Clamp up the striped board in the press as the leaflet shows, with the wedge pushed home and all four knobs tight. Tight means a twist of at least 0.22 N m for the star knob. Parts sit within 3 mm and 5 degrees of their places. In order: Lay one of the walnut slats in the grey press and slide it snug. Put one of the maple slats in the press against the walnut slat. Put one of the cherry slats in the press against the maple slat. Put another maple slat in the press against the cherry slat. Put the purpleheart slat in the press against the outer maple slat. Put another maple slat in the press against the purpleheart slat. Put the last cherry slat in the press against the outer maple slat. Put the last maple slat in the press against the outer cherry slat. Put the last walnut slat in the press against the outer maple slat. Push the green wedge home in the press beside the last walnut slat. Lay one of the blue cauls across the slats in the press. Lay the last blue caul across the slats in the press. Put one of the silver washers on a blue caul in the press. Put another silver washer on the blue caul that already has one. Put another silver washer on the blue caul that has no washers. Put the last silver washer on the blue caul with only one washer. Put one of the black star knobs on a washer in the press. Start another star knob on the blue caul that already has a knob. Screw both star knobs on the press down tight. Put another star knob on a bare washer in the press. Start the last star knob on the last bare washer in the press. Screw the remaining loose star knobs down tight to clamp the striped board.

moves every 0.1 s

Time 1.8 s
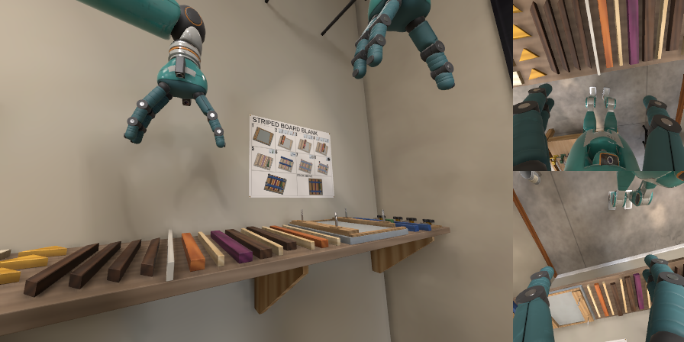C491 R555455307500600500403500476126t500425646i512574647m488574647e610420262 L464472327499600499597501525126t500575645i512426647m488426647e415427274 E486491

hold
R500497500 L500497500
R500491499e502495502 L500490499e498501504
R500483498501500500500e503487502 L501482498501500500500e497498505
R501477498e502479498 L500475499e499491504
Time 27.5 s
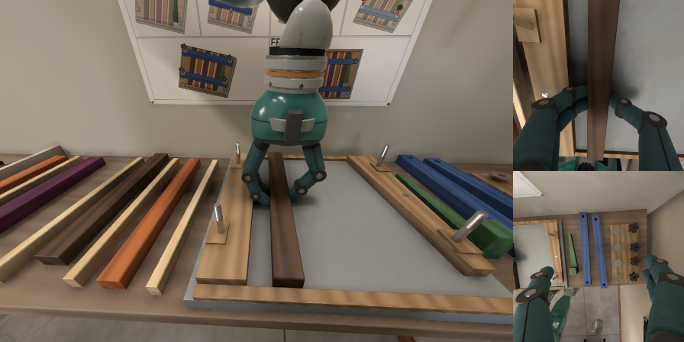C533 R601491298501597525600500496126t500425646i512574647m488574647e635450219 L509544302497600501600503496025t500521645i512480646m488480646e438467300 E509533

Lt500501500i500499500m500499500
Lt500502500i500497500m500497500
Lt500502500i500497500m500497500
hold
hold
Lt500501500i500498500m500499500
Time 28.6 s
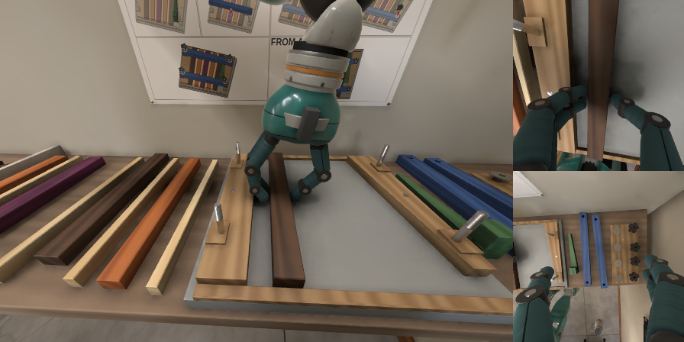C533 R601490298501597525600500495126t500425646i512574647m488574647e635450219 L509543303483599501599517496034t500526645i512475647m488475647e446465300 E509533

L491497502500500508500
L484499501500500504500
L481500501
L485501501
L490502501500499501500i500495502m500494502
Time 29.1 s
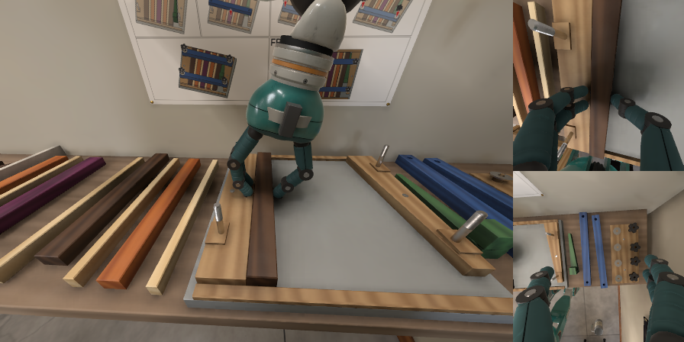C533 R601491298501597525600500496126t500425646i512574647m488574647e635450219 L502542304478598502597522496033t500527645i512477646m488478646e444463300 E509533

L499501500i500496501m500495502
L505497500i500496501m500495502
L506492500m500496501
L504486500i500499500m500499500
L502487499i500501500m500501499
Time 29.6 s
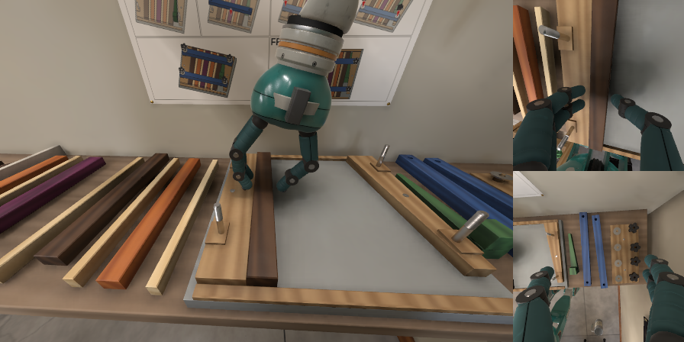C533 R601490298501597525600500496126t500425646i512574647m488574647e635450219 L504538304478597502597522497037t500527645i512473647m488473647e445462300 E509533

Lm500502499
L500499500
hold
hold
L493499500t500495500i500506500m500505500
L485498500e486494500
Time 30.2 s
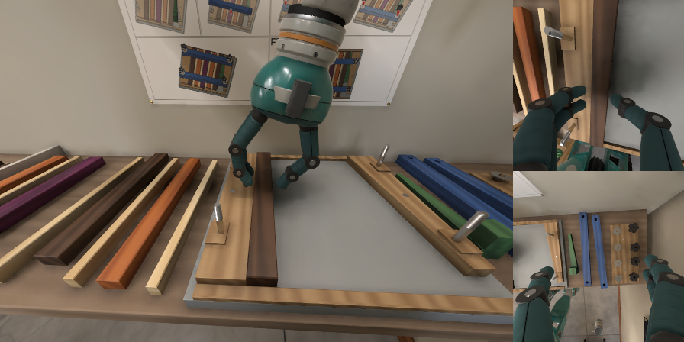C533 R601491298501597525600500496126t500425646i512574647m488574647e635450219 L503537304478597502597522497034t500526645i512475647m488475646e444460300 E509533

L472497501t500495500i500506500m500505500e474491500
L462496501t500495500i500506500m500505500
L455496501500500499500t500496500m500505500
L454497501499501497500t500496499i500504499m500502500
L462502501499501492500t500490497i500509497m500507498
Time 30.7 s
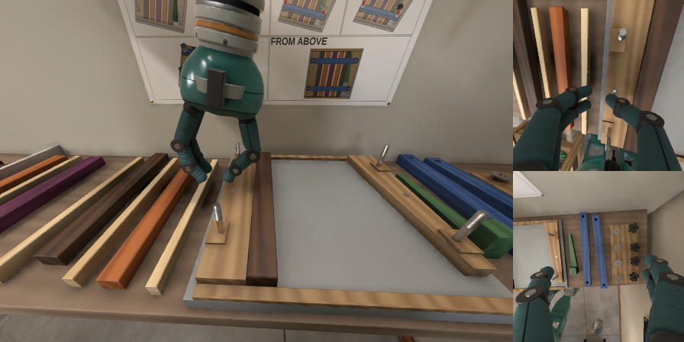C533 R601490298501597525600500496126t500425646i512574647m488574647e635450219 L483535304480598502598520496018t500518645i512484647m488482646e423456298 E509533

L473506501499501489500t500499500i500500499m500501500
L484506501499500490500t500502501i500498501
L493504500499500493500
L498502500i500498501
L500500500500500499500
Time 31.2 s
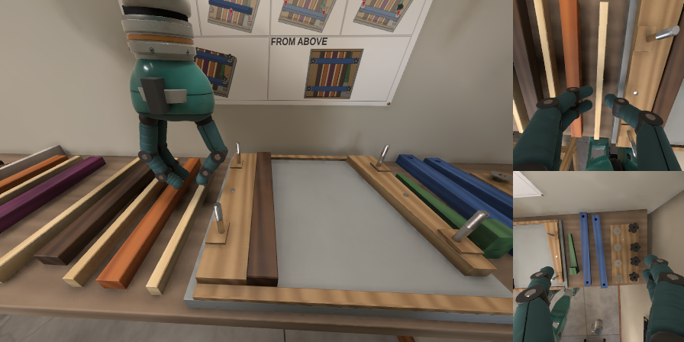C533 R601490298501597525600500496126t500425646i512574647m488574647e635450219 L475537304495600500600505496017t500517645i512484647m488484646e407458293 E509533

hold
L500500500
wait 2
L500506499
L500513499
L500518499
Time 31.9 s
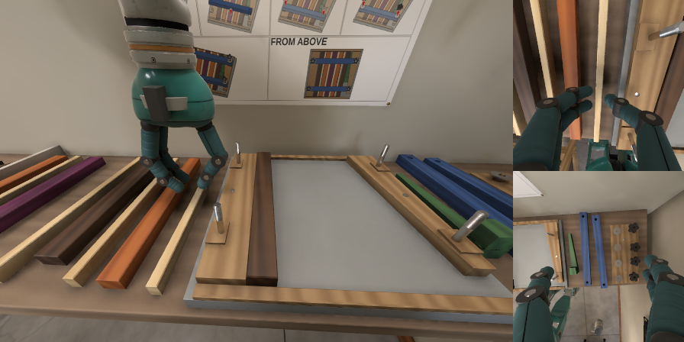C533 R601490298501597525600500496126t500425646i512574647m488574647e635450219 L475539304495600500600505496017t500517645i512484647m488484646e407460293 E509533

L500520500
L499518500
L500514500
hold
L500502500
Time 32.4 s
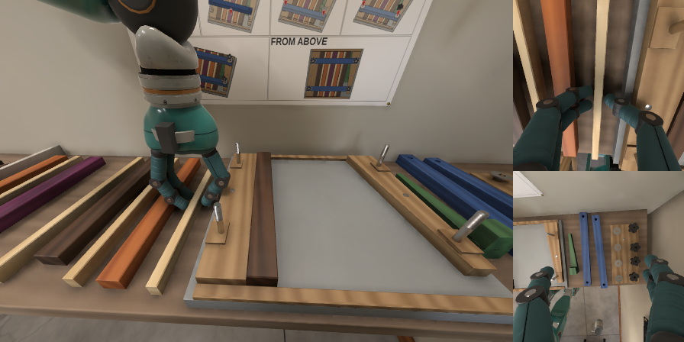C533 R601490298501597525600500496126t500425646i512574647m488574647e635450219 L475548303495600500600505496017t500517645i512484647m488484646e408464294 E509533

L500500500
hold
Lt500496500i500505500m500504500
Lt500495500
Lt500495500i500506500m500505500
Lt500495500i500506500m500505500
Lt500499500i500502499m500501500
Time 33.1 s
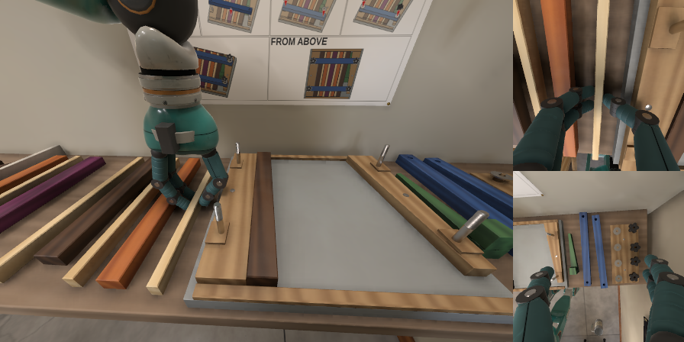C533 R601490298501597525600500496126t500425646i512574647m488574647e635450219 L475548303495600500600505496010t500514646i512487647m488487647e408464294 E509533

Lt500487494i500511495m500509496
Lt500475486i500520490m500518491
Lt500468479i500526486m500525487
L500499500
L500491500i500527486m500525487
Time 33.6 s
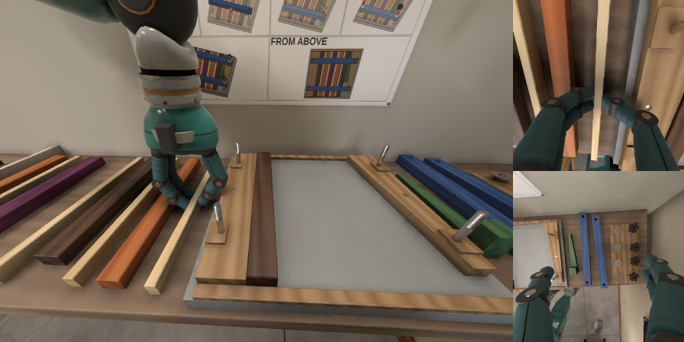C533 R601490298501597525600500496126t500425646i512574647m488574647e635450219 L475548303495600500600505496006t500511644i512489647m488488646e408464294 E509533

L501480500499500500500t500470481
L505466500e502478499
L512456500498500500500
L521452500498500500500
L530459499497500500500
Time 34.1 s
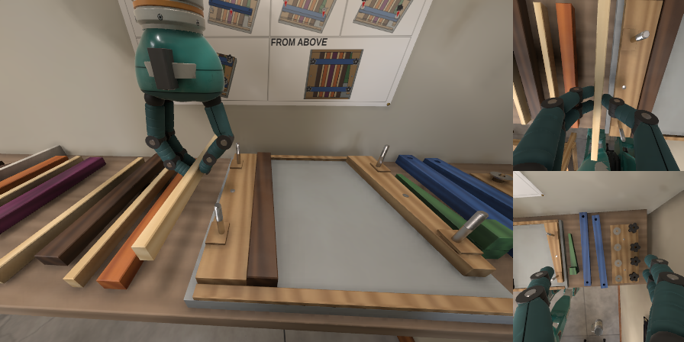C533 R601490298501597525600500496126t500425646i512574647m488574647e635450219 L480530304495600498600505496006t500511644i512489647m488488646e411454294 E509533

L541474498
L549491498499500501500
L552507498
L550519498
L543528498e544516504
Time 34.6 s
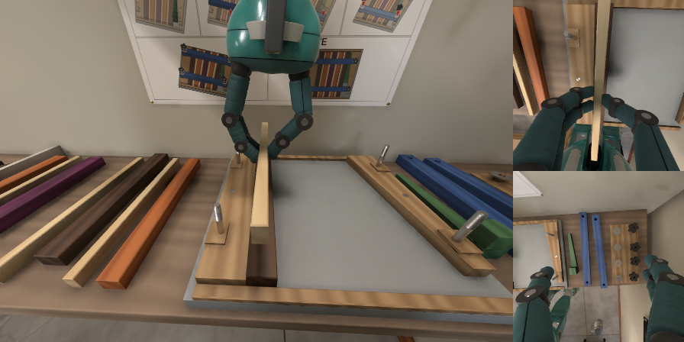C533 R601491298501597525600500495126t500425646i512574647m488574647e635450219 L505527303494600496600506496006t500511644i512489647m488488646e435455300 E509533

L537532498500500499500e538518502
L522529499
L508523500
L502512501
L500504500
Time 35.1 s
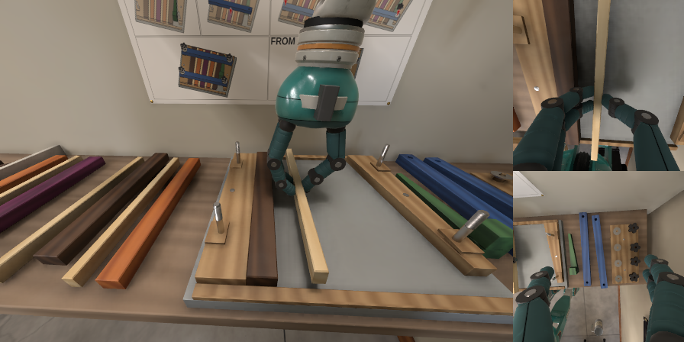C533 R601490298501597525600500496126t500425646i512574647m488574647e635450219 L516540302495600496600505496006t500511644i512489647m488488646e447463300 E509533

hold
hold
hold
hold
L500502500500499500500
L500505501500498500500
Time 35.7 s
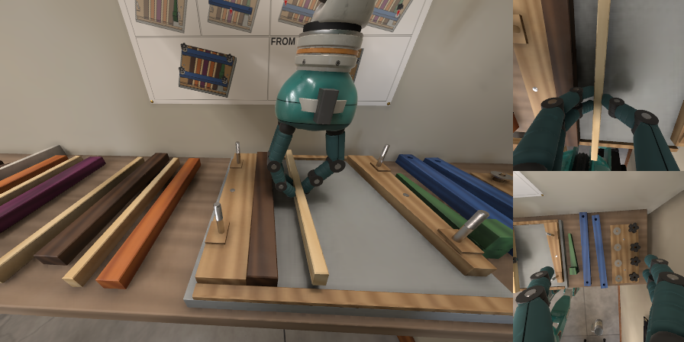C533 R601490298501597525600500496126t500425646i512574647m488574647e635450219 L516540302495600496600505496006t500511644i512489647m488488646e446463300 E509533

L500506501
L500504501
L500502502
L500502503501500500500
L500503502502500500500
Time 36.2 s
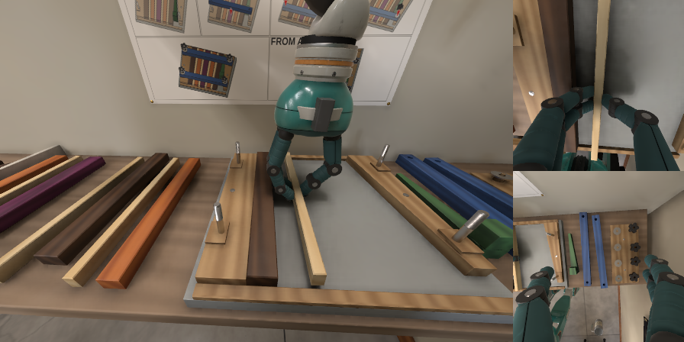C533 R601490298501597525600500496126t500425646i512574647m488574647e635450219 L516542304495600497600505498006t500511644i512489647m488488646e447464300 E509533

L500503500502500500500t500471482i500527485m500526486
L500503499502500500500
L500503499502500500500
hold
hold
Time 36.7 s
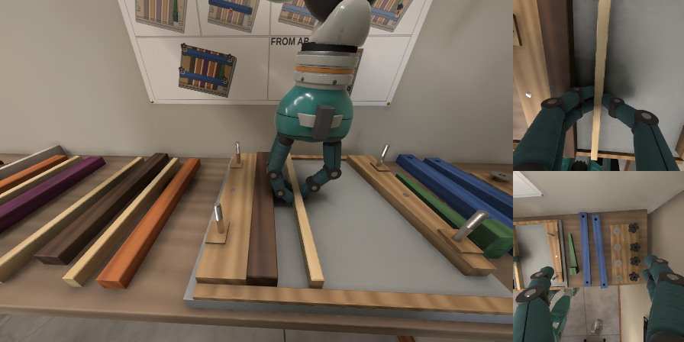C533 R601490298501597525600500496126t500425646i512574647m488574647e635450219 L516544303495600500600505498006t500511644i512489646m488489646e447464300 E509533

L500501500t500477488i500521490m500520490
Lt500492496i500507497m500507497
Lt500501500i500499500m500499500
Lt500502500i500498500m500498500
Lt500502500i500497500m500497500
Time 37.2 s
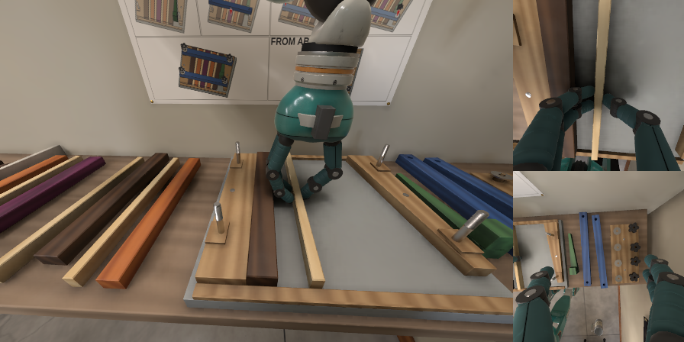C533 R601490298501597525600500496126t500425646i512574647m488574647e635450219 L516544303495600500600505498011t500514645i512487647m488486646e447464300 E509533

hold
Lt500501500
hold
Li500498500m500499500
L500499500500500503500t500501500
L501499500500500506500t500502500
L502498500501500511500
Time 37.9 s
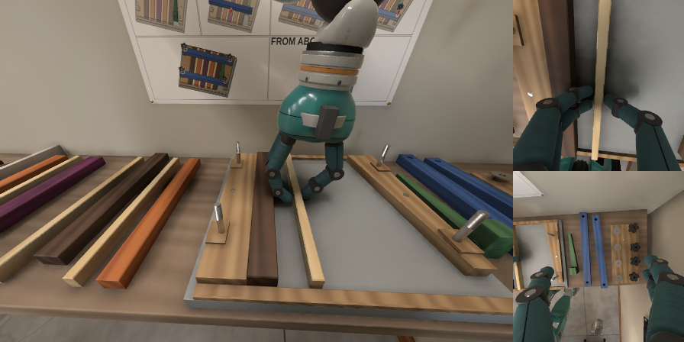C533 R601490298501597525600500496126t500425646i512574647m488574647e635450219 L516543303491600500600509498015t500516645i512484647m488484646e449464300 E509533

L503498499501500515500
L503497499501500516500t500501501
L501498499501500515500
L492498500501500510500m500499500
L483499501500500505500
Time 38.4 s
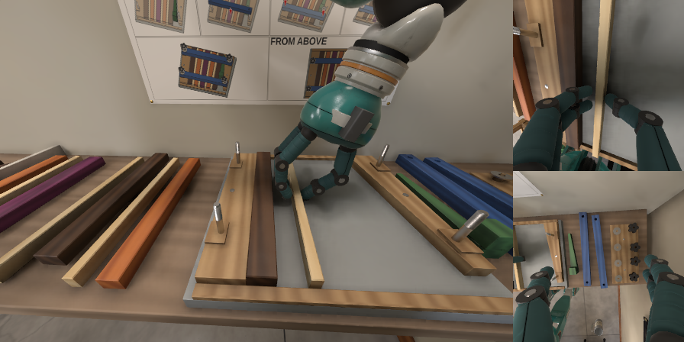C533 R601490298501597525600500495126t500425646i512574647m488574647e635450219 L515542303466594501594534498017t500518646i512483647m488484646e464463297 E509533

L479500502
L481501501
L487502500m500497502
L492502500i500492503m500493503
L498500500i500489505m500490505
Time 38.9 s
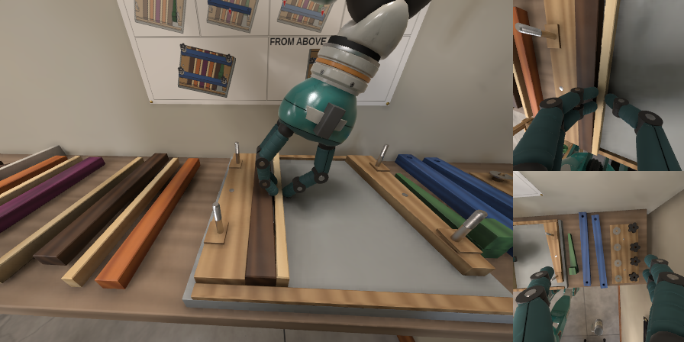C533 R601491298501597525600500496126t500425646i512574647m488574647e635450219 L508541303466594501594534498009t500518646i512492643m488492643e458462298 E509533

L502496500i500487505m500488505
L502490500i500486505m500487505
L502486500i500496501m500496501
L501490500i500502499m500502499
Li500504498
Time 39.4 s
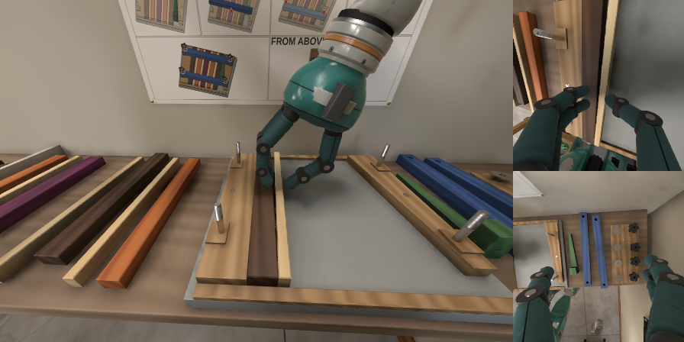C533 R601490298501597525600500496126t500425646i512574647m488574647e635450219 L509537304465594501594535498021t500518646i512479648m488480648e459459298 E509533

L500500500
hold
L499500500t500504500i500497500m500497500
L492499500t500506500i500494500m500494500
L482499501
L468498502
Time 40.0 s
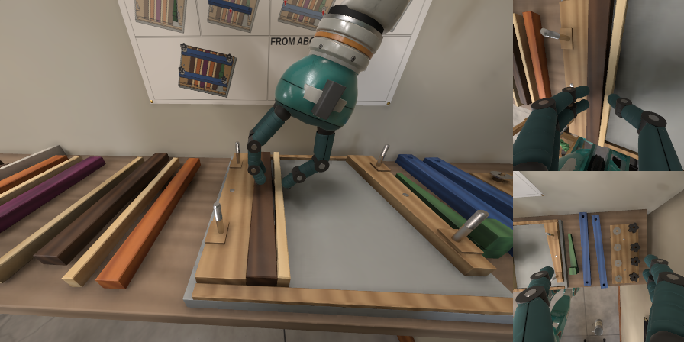C533 R601490298501597525600500496126t500425646i512574647m488574647e635450219 L505536304465594501594535498028t500523646i512478647m488478647e455458299 E509533

L456497502
L450497502
L448497502
L447497502500500500500e450489495
L448498503500500498500e448489491
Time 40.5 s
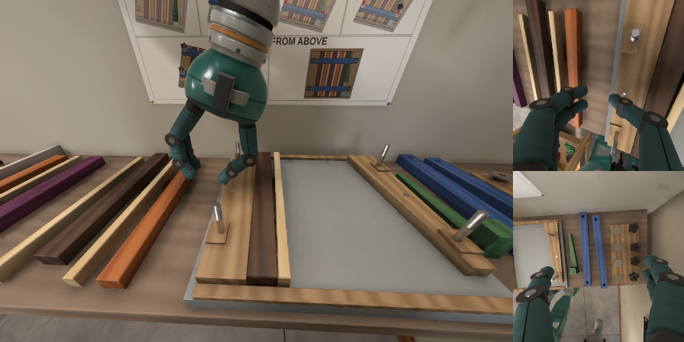C533 R601490298501597525600500496126t500425646i512574647m488574647e635450219 L482535304466594501594534498030t500524646i512477647m488477647e430454299 E509533

L457500503499501492500
L466503502499501486500
L478504501499501484500
L487505501499500484500
L492505500499500487500
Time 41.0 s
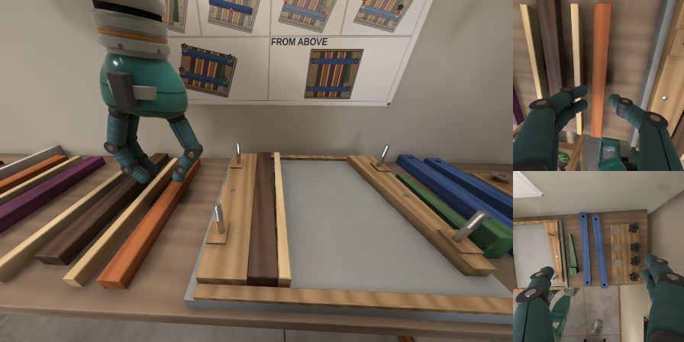C533 R601490298501597525600500496126t500425646i512574647m488574647e635450219 L464536305486599500599514496030t500524646i512477647m488477647e402453290 E509533

L495503501500500491500
hold
L499500500
L500500500
hold
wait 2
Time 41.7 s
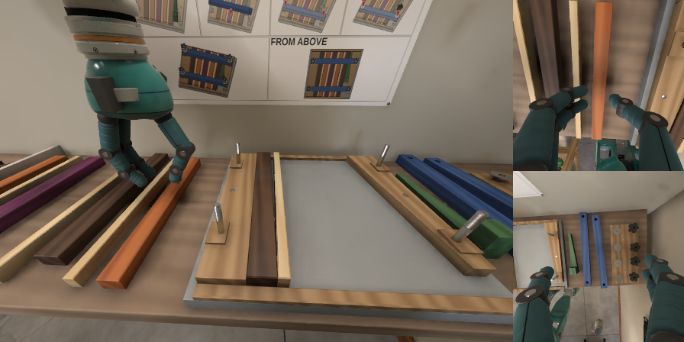C533 R601490298501597525600500496126t500425646i512574647m488574647e635450219 L463537305496600500600504496030t500524646i512477647m488477647e397454287 E509533

L500506500
L500512500
L500518500
L500521500
L500518500
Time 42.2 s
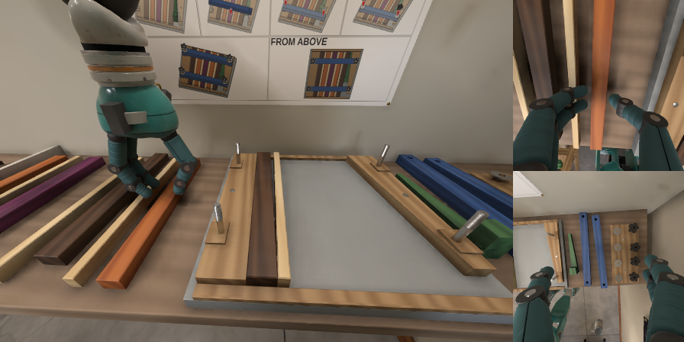C533 R601490298501597525600500496126t500425646i512574647m488574647e635450219 L463544305496600500600504496030t500524646i512477647m488477647e398458288 E509533

L501513499
L500507500
hold
L500500500
hold
Lt500495500i500504500m500505500
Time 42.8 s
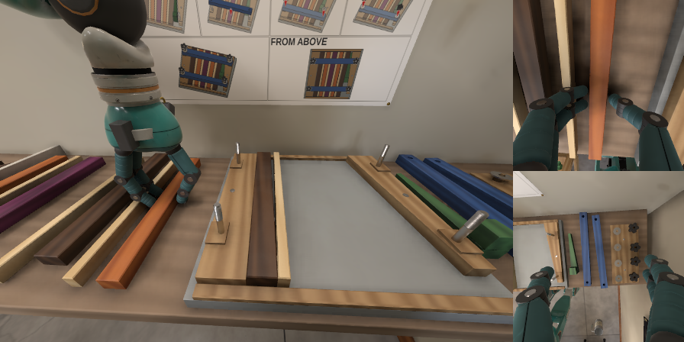C533 R601490298501597525600500496126t500425646i512574647m488574647e635450219 L463548305496600500600504496030t500524646i512477647m488477647e398460288 E509533

Lt500494500i500505500m500506500
Lt500494500i500505500m500506500
Lt500499499i500505500m500501499
Lt500489496i500507498m500509497
Lt500479491i500514495m500516494
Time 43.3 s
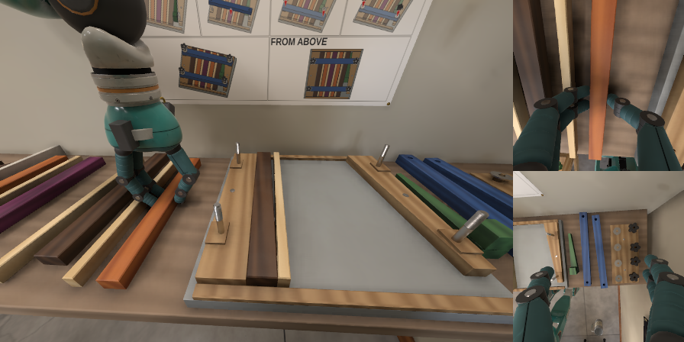C533 R601490298501597525600500496126t500425646i512574647m488574647e635450219 L463548305496600500600504496021t500519646i512481647m488481647e398460288 E509533

L500499500t500476489i500516493m500518493
L500491500t500478490
L502481500t500480491i500515494m500517494
L510468500499500500500e505481500
L520459499498500500500e513477504
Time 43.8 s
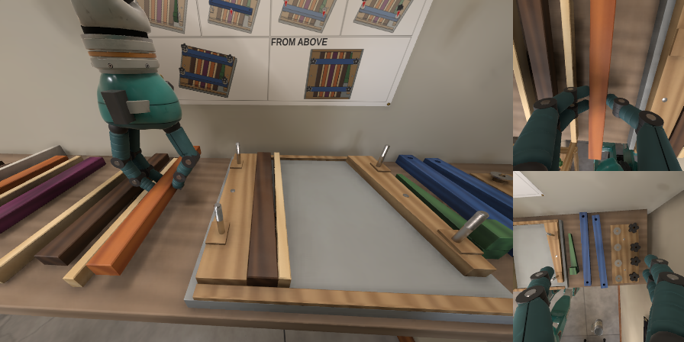C533 R601490298501597525600500496126t500425646i512574647m488574647e635450219 L466538305497600500600503497019t500518645i512481646m488482647e399456288 E509533

L531458498498501500500t500481492m500516494
L539465497497501500500
L546471498498500500500
L549480497498500500500
L552492497
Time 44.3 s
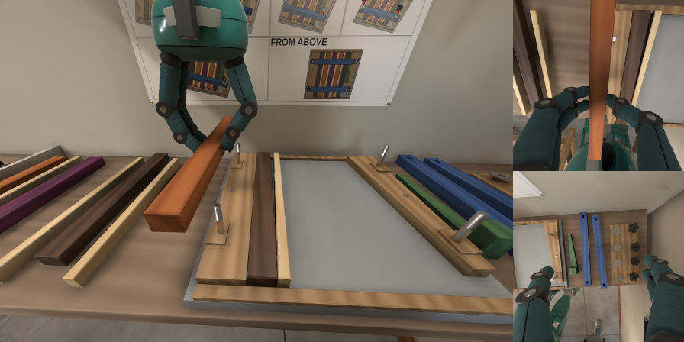C533 R601491298501597525600500495126t500425646i512574647m488574647e635450219 L489522304496600496600503496020t500518645i512481646m488481647e416449295 E509533

L553501497e551502512
L551512496e550507509
L549521497e549513507
L545528497
L540530498
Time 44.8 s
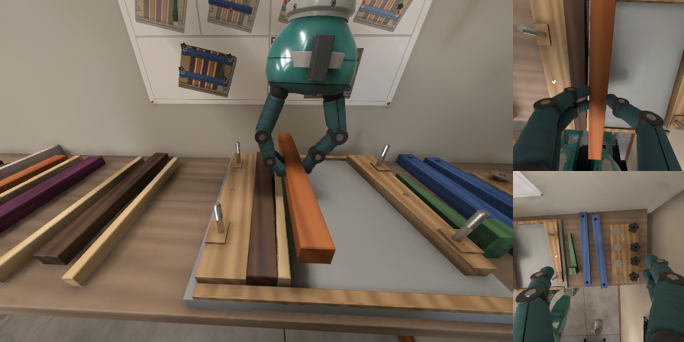C533 R601490298501597525600500495126t500425646i512574647m488574647e635450219 L515532302496600495600504496020t500518645i512481646m488481647e443454300 E509533

L525526499
L510522499
L502512499
L500503500
hold
hold
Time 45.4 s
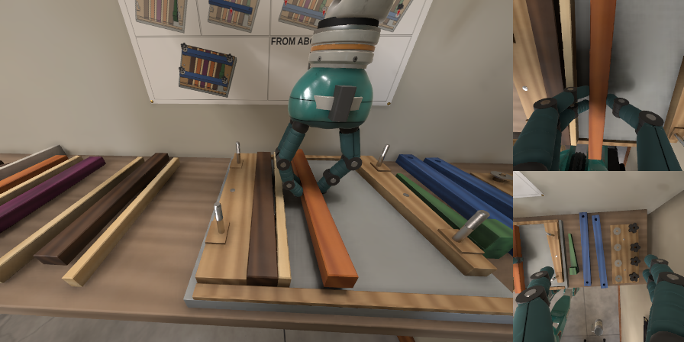C533 R601490298501597525600500496126t500425646i512574647m488574647e635450219 L520539302497600496600503496020t500518645i512481646m488481647e450460300 E509533

hold
hold
L499503501500499500500
L499505502
L500505502
L500504502
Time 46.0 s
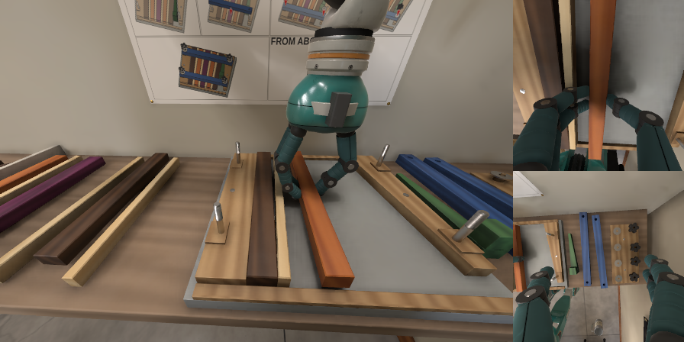C533 R601490298501597525600500496126t500425646i512574647m488574647e635450219 L519541303497600496600503497020t500518645i512481646m488481647e450461300 E509533

L500503502
L500502503501500500500
L500502502502500500500
L500503500502500500500
L501503499502500500500
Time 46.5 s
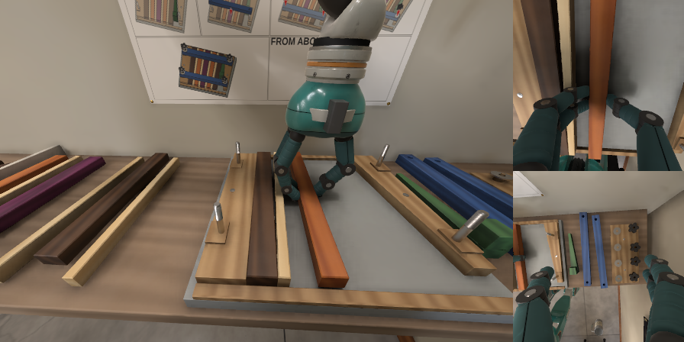C533 R601490298501597525600500496126t500425646i512574647m488574647e635450219 L519543304497600498600503497020t500518645i512481646m488481647e450462300 E509533

L500503499502500500500
hold
hold
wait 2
L500501500t500486494i500511496m500512496
Lt500495499i500504499m500504499
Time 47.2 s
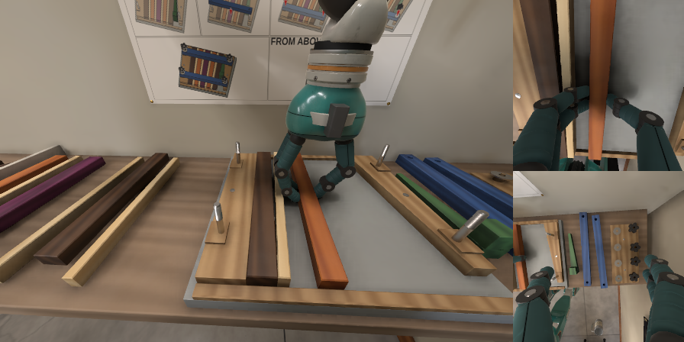C533 R601490298501597525600500496126t500425646i512574647m488574647e635450219 L519543304497600500600503497020t500518645i512481646m488481647e450462300 E509533

Lt500501500i500499500m500499500
Lt500502500i500498500m500498500
Lt500503500i500497500m500497500
Lt500503500i500497500m500497500
hold
hold
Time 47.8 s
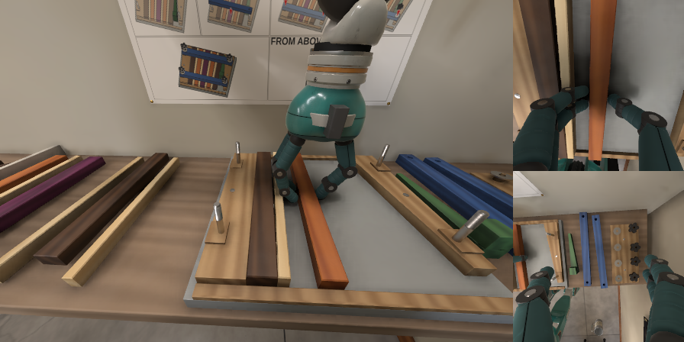C533 R601490298501597525600500496126t500425646i512574647m488574647e635450219 L519543303497600500600503497029t500523646i512478647m488477647e450462300 E509533

hold
L501499500500500502500
L501498500500500504500
L502497499501500508500
L502497498501500512500t500501500
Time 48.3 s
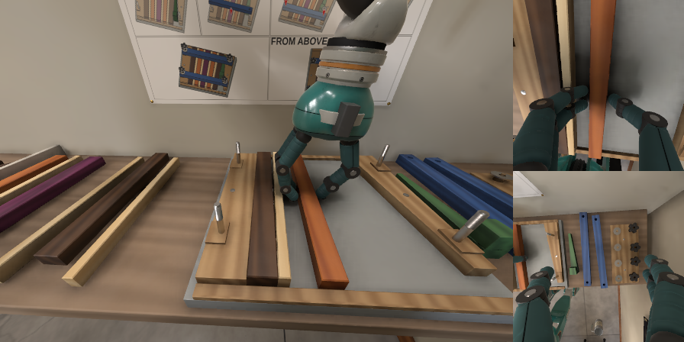C533 R601490298501597525600500495126t500425646i512574647m488574647e635450219 L520542303488599500599512497029t500523646i512477647m488477647e455461299 E509533

L502497499501500512500
L499498499500500510500
L490499500500500506500
L482500501500500503500
L480500502
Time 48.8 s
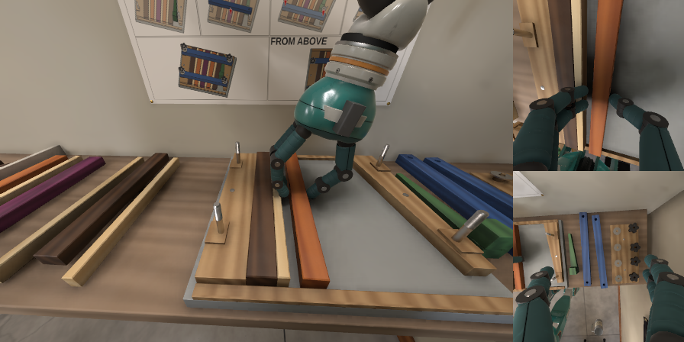C533 R601490298501597525600500496126t500425646i512574647m488574647e635450219 L516542303475597501597525497030t500524646i512477646m488478647e460460298 E509533

L484500501
L489502501
L494502500i500493502m500492502
L502500500i500495502m500492503
L506495500i500497501m500493502
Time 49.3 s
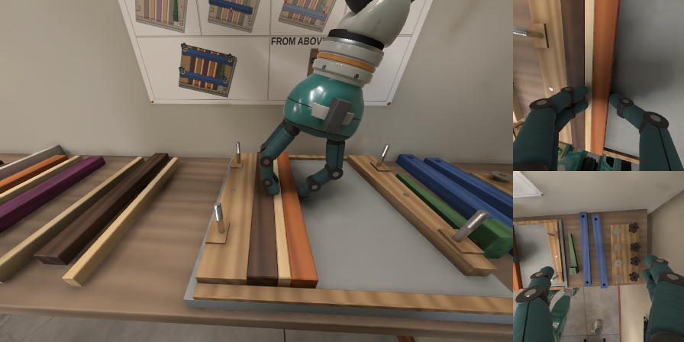C533 R601490298501597525600500496126t500425646i512574647m488574647e635450219 L513541303475597500597525497031t500524646i512477647m488476647e457459298 E509533

L505489500m500497501
L503485500i500501500m500501500
L501490500
L500496500m500502499
hold
hold
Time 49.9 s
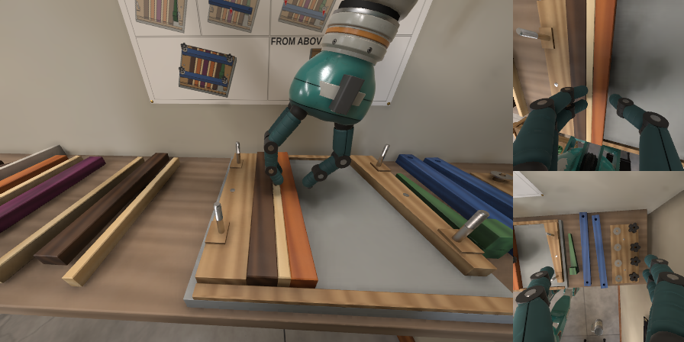C533 R601490298501597525600500496126t500425646i512574647m488574647e635450219 L514536303475597500597525497031t500524646i512477647m488477647e457456298 E509533

L491500500t500495500i500505500m500504500
L480499501t500494500i500506500m500505500
L465499502t500494500i500506500
L453498502t500497499i500503499m500502500
L446498502t500491497i500507498m500506499
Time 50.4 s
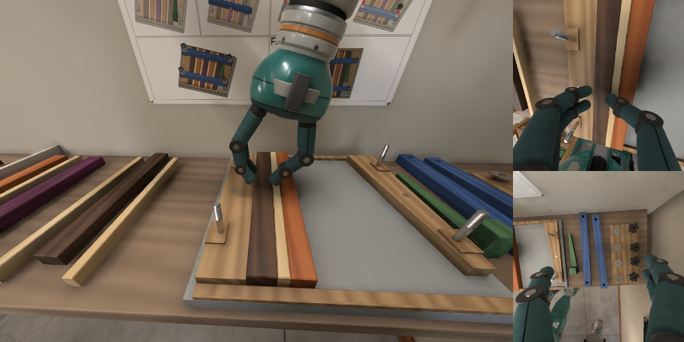C533 R601490298501597525600500496126t500425646i512574647m488574647e635450219 L500535304475597501597525497019t500518646i512483647m488481646e444454300 E509533

L445498502t500499500i500501500m500502500e449489497
L444498503e449489493
L445497503t500504501e449491489
L445499502500500500500e448493485
L446500502500500498500i500499500e446495481
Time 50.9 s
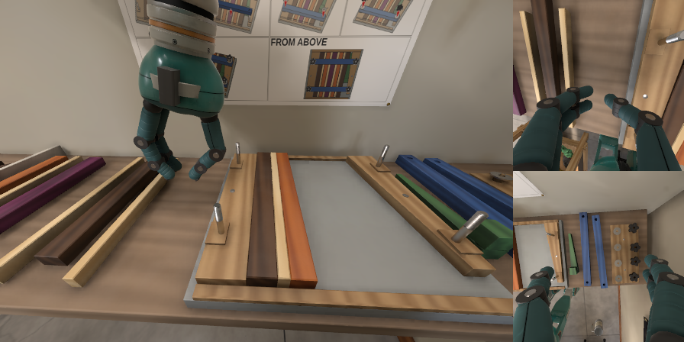C533 R601491298501597525600500496126t500425646i512574647m488574647e635450219 L470535305476597501597524497016t500517645i512484647m488484646e415449295 E509533

L452504502500500492500e442499475
L461507502499500487500e444502471
L474506502499500487500
L486505501500500491500
L495503501500500496500
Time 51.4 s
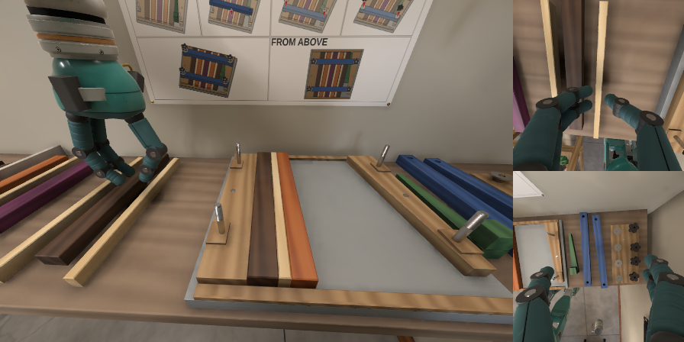C533 R601490298501597525600500496126t500425646i512574647m488574647e635450219 L452537305494600500600506497017t500518645i512484647m488484646e391450282 E509533

hold
L500500500500500500500
hold
hold
hold
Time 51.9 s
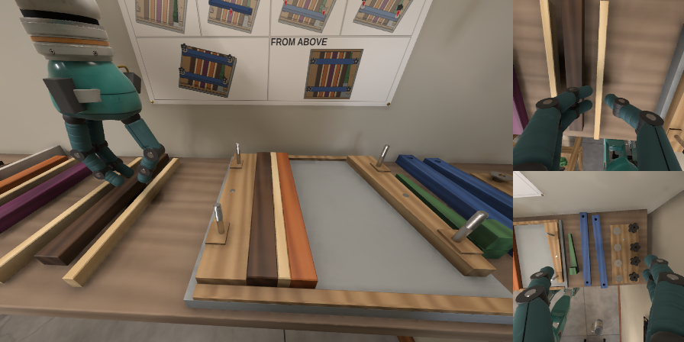C533 R601490298501597525600500496126t500425646i512574647m488574647e635450219 L452538305495600500600505496017t500518645i512484647m488484646e390450281 E509533

L500506500
L500512499
L500518499
L500520499
L500518500
